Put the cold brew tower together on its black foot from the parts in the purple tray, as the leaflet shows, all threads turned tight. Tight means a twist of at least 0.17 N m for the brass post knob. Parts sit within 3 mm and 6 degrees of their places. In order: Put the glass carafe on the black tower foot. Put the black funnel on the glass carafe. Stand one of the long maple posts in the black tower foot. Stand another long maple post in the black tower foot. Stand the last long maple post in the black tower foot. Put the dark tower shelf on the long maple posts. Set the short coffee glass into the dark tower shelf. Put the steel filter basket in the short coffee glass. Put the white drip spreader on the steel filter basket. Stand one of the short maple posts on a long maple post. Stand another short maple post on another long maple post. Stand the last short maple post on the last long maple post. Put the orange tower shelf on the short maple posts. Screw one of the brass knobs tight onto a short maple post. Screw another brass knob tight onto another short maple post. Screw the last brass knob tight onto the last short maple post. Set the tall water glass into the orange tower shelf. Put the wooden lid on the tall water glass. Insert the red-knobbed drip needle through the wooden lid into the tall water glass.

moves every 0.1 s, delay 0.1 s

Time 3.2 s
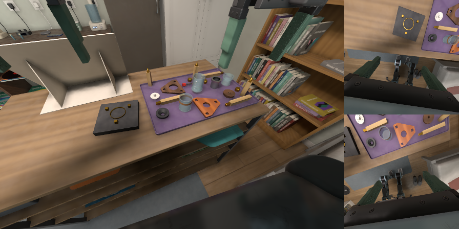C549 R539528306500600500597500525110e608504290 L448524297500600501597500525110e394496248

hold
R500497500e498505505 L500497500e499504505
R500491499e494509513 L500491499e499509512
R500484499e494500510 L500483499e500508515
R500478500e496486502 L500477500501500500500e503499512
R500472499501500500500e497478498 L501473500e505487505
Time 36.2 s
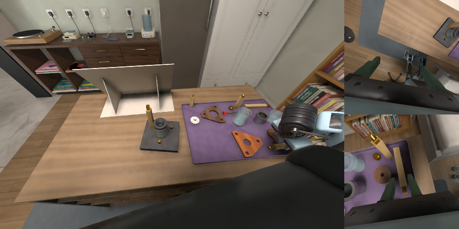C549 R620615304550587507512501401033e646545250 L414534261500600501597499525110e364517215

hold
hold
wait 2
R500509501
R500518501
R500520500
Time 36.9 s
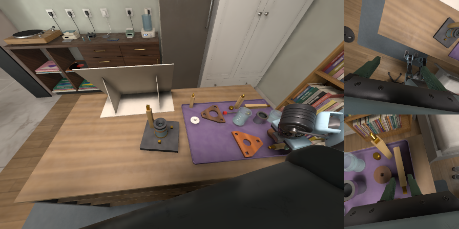C549 R620617305550586507512501401033e646545252 L414534261500600501597499525110e365517215

R500518500
R500511500
hold
hold
R500500500500500500467
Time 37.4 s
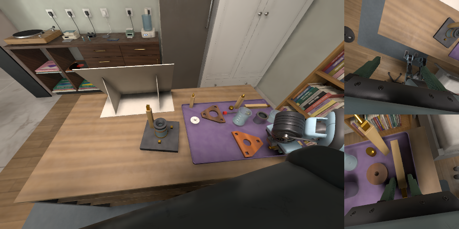C549 R620623305550586507511501401033e645545253 L414534261500600501597499525110e365517215

hold
hold
hold
hold
hold
R500487500
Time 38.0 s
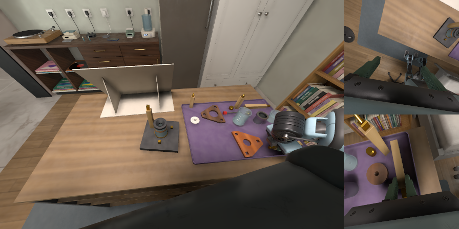C549 R620623305550587507511501401019e645545254 L414534261500600501597499525110e365517215

R500474500
R499464500
R499458500
R497456501
R492457502500500501500
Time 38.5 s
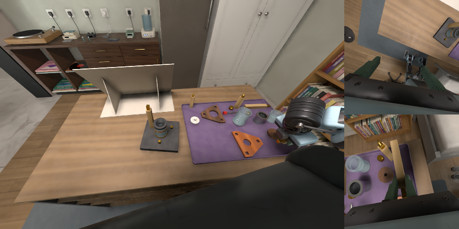C549 R619602305549587507512501401019e646543248 L414534261500600501597499525110e364517215

R481465504500501506500
R471474506501501512500
R461482508501501516500
R454488509501502518500
R451491510501502519500
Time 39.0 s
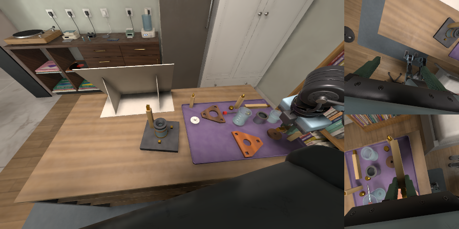C549 R600590309526596508509506401019e645543254 L414534261500600501597499525110e364517215

R450491510501501519500
R449491510501502519500
R449491510501502519500
R449490511501502520500
R449490511501502520500
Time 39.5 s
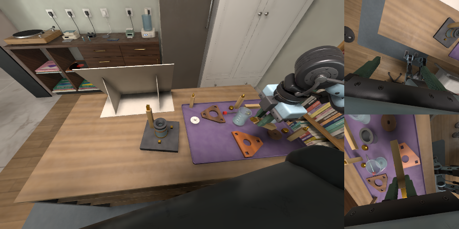C549 R575585313494599509504509401019e641542265 L414534261500600501597499525110e365517215

R449490510500501519500e491495518 Le500500499
R449490510500501519500
R450489511500502519500
R450490510499502520500
R450489510499502520500
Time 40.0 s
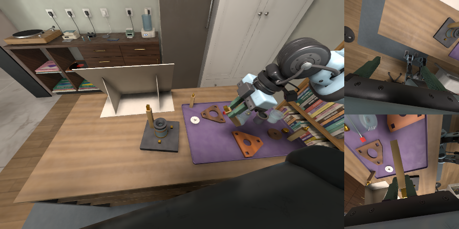C549 R544578319457590509497509400019e635540276 L414534261500600501597499525110e365516215

R450488510500501519500
R450488510500501519500
R450488510499501520500e485502519
R451488510498501520500e484502519
R452489511499501519500
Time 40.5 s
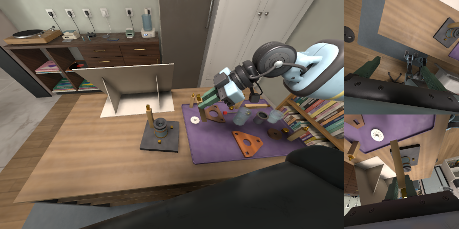C549 R517571325428569508494504400019e627541287 L414534261500600501597499525110e365516215

R454493509499501519500
R459497508498501518500
R469508507499501514500
R479519505500501508500
R488527503500500504500
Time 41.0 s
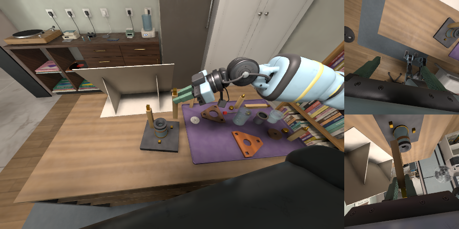C549 R500574328414551507492500400019e619548295 L414534261500600501597499525110e365516215

R495530501e497509502
R499530500e499509500
R500524500
R500514500
R501505500
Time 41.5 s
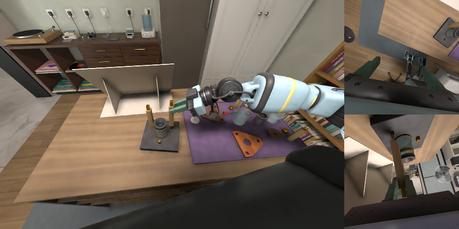C549 R499586328413549507492500400019e618553295 L414534261500600501597499525110e365516214

hold
R500500500
hold
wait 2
R500504500
R500509500
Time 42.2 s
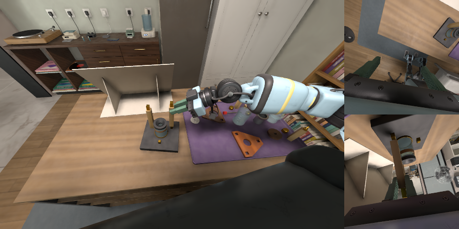C549 R499587328413549507492500400019e618554295 L414534261500600501597499525110e365516215

R500511500
R500509500
hold
R500502500
hold
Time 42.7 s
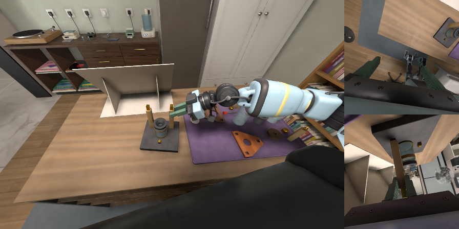C549 R499591328413549507492500400019e617555295 L414534261500600501597499525110e365516215

hold
R500502500
R500505500
R500506500
R500506500
hold
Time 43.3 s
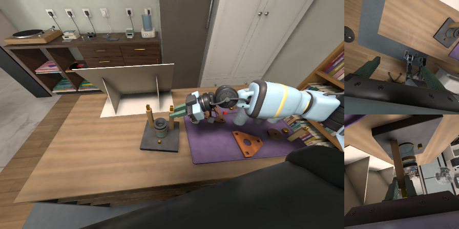C549 R499593328413549507492500400019e617556295 L414534261500600501597499525110e365516215

hold
R501502500500500499511
hold
hold
hold
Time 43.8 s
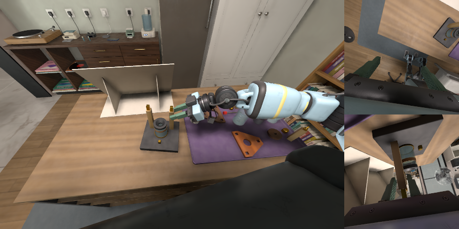C549 R499594328414550507492500400030e617556295 L414534261500600501597499525110e365516215

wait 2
R500489500
R500476500
R500466500
R501462500499501500500
R507470502496502499500e505484498
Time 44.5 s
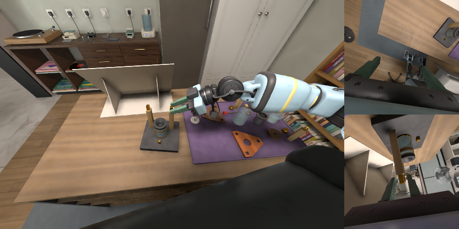C549 R499581328414550507492500400030e618551295 L414534261500600501597499525110e365516215

R514482503493504498500
R522494503489507497500
R527500503486509496500
R530503504485510495500
R530504504485510495500
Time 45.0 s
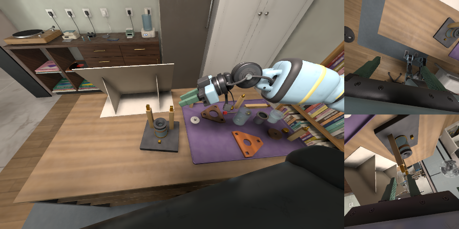C549 R512576330418557507478480405030e625547290 L414533261500600501597499525110e365516215

R530504504485510495500
R529504504486510495500
R529504504486511495500
R530504504486511495500
R530504503486512495500
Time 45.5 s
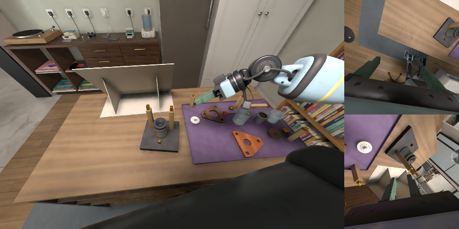C549 R528579332425566506457458420030e631545282 L414533261500600501597499525110e365516215

R530504503487512494500
R530504504487512494500
R530504505487512495500
R530505506488513495500
R531506506488513495500e506495491
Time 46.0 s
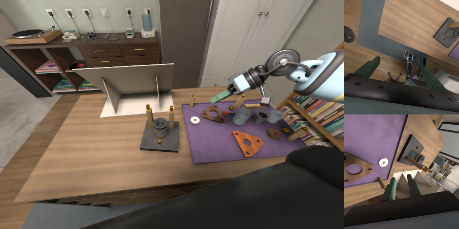C549 R545581334433574506436447445030e635544276 L414533261500600501597499525110e365516214

R531507506488513494500
R531507507489513494500
R531509508489514494500
R532509509489515495500
R532509509490514495500
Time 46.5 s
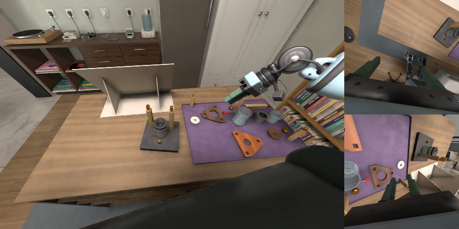C549 R562585338442581505420445476030e638543272 L414534261500600501597499525110e365516215

R532509509490514494500
R529509509490515494500
R526509509490515494500
R525509509491515494500
R524509509492515494500
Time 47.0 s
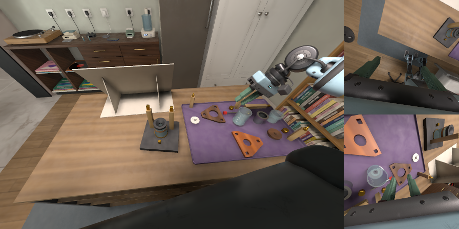C549 R577590343452588504413452509030e638543272 L414534261500600501597499525110e365516215

R523509508492516494500
R523509508492516494500
R524509509492516495500
R524510510493516495500
R524510510494516494500
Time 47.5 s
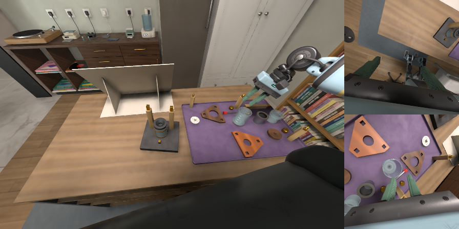C549 R590595348462592503417464542030e637544273 L414534261500600501597499525110e365516215

R524510510494516494503
R524510510494516494500e496498508
R524511511494516494500e495497508
R525511511495517494500
R525512511495517494500
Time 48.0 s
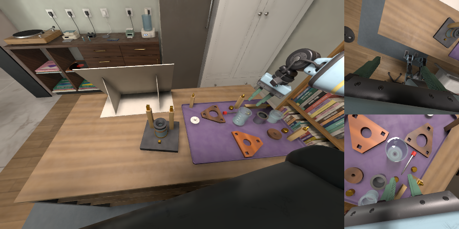C549 R605602354474597502434480572033e635544277 L414534261500600501597499525110e365516214

R525511511496517494500
R525511512496517494500
R525512512496517493500
R525512512497517493500
R525512512497517494500
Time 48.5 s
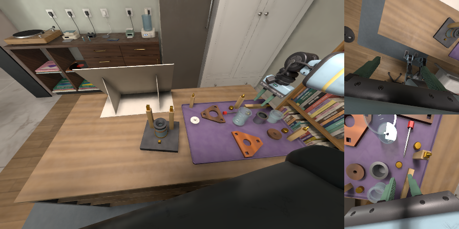C549 R617608360485599501456492589033e631545283 L414534261500600501597499525110e365516214

R525512512498517494500
R525512513498517493500
R525512513498517493500
R524511513499517494500
R523510511500516494500
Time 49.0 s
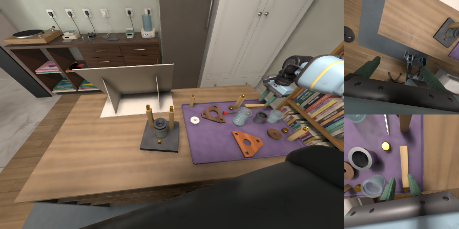C549 R631614367496600500487499599033e623548291 L414534261500600501597499525110e365516214

R515506506500510496500
R505502503
hold
R500500500
hold
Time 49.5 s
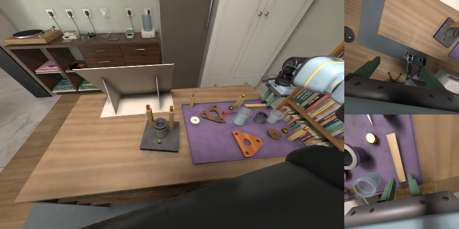C549 R635616369499600500496500600033e620549294 L414534261500600501597499525110e365516215

hold
hold
R500505500
R500511499
R499515499
R499516500
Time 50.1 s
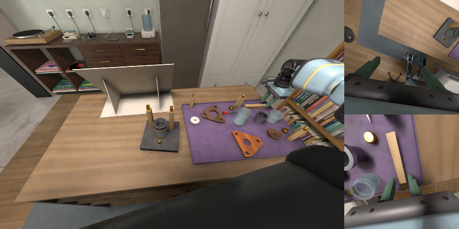C549 R635620368499600500496500600033e620551294 L414534261500600501597499525110e365516215

R500514501
R500511500
R500506500
hold
hold
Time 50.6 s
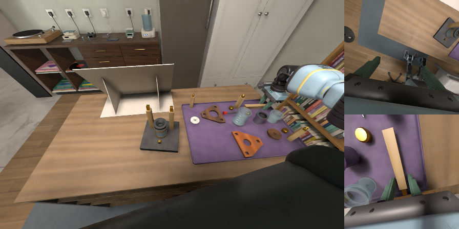C549 R635625368499600500496500600033e618553295 L414534261500600501597499525110e365516215

R500500500500500500467
hold
hold
hold
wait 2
R500489500
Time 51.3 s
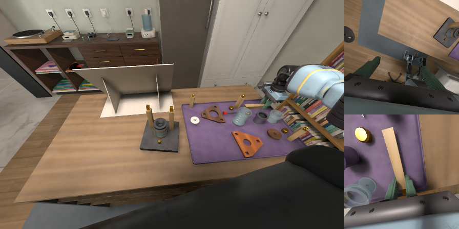C549 R635625368499600500496500600019e618553295 L414534261500600501597499525110e365516215

R499478500
R496469498
R492467496500499500500e512481491
R487472495500494504500
R482480493501487507500
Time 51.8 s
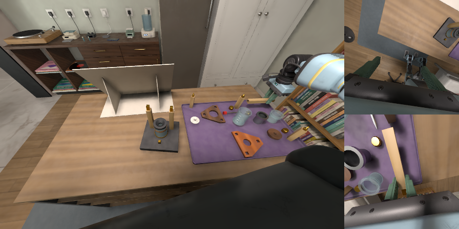C549 R631610367497600501492499600019e624545291 L414534261500600501597499525110e365516215

R477485491501484509500
R474488490502484509500
R471489490502484509500
R471489490503484509500
R471489489503483509500
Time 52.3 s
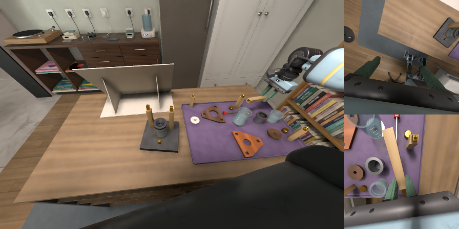C549 R617603362481598502463491592019e630544284 L414534261500600501597499525110e365516215

R472489489504484509500
R472489490505485508500
R472488489505484508500
R471488489505484509500
R472488490506485509500
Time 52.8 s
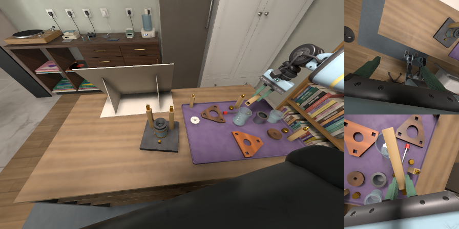C549 R602596356466594503439475575019e634544278 L414534261500600501597499525110e365516215

R472488490507485508500
R472488489507485508500
R472489489507485509500
R472489490508486509500
R472489489508486508500
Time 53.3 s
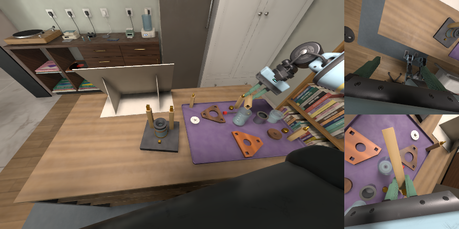C549 R586590350451587504426456551019e636544274 L414534261500600501597499525110e365516215

R472489489509486508500
R472489490510486508500
R472490489510487508500
R472490489510487508500
R473490489510487508500
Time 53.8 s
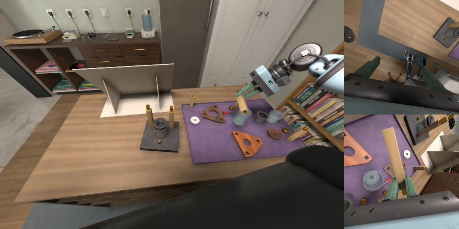C549 R571584344438578505424438522019e638544272 L414534261500600501597499525110e365516215

R473491489511487508500
R472491489512488508500
R472491489512489508500e502498498
R472491489512489508500e501497499
R471491489513489508500
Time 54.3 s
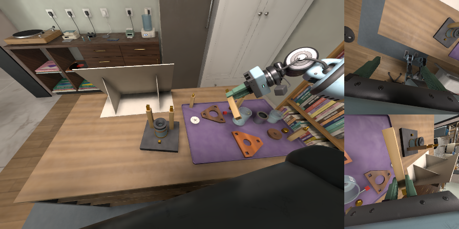C549 R556579338426567506433427490019e639544270 L414534261500600501597499525110e365516215

R471492489513489508500
R471493488513490508500
R471493488513490508500
R471493488514491508500
R471493488514491508500
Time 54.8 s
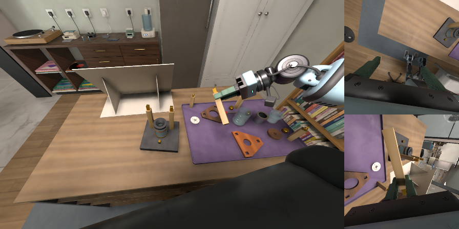C549 R539575332416554507448425459019e638545271 L414534261500600501597499525110e365516215

R472493488515492508500
R471494488515492507500
R471495488515493507500
R471495488515493508500
R472495488516494508500
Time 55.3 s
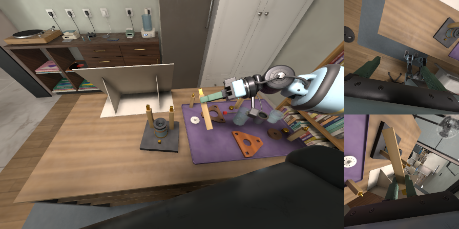C549 R524572325408540507466435432019e636547275 L414534261500600501597499525110e365516215

R472495488516494507500
R472495488516494507500e492504512
R471496488516495508500
R472496488516496508500
R472496488516496507500
